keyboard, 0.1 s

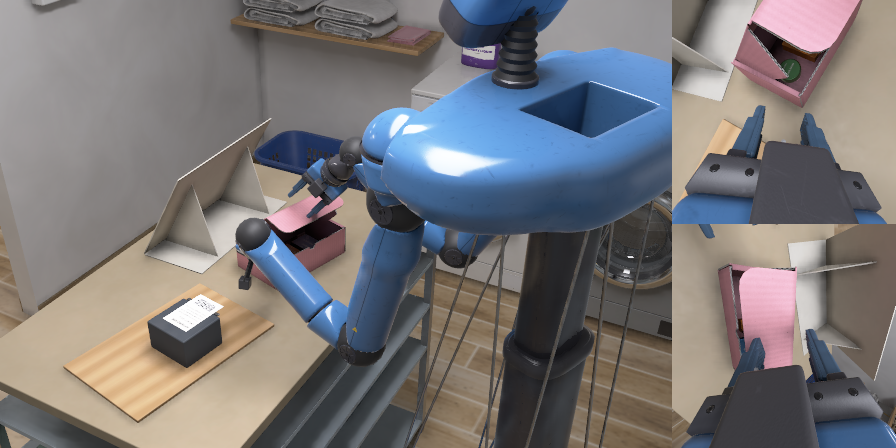R -87 961 1674, -57 76 32, -66 -65 37, 57. L -180 1048 1550, 0 74 67, 88 32 -35, 50. Base. Camera 1169, 0 52 85, 100 1 0

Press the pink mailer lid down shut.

L> a12 r1 w16 k4 e4 j1 z4
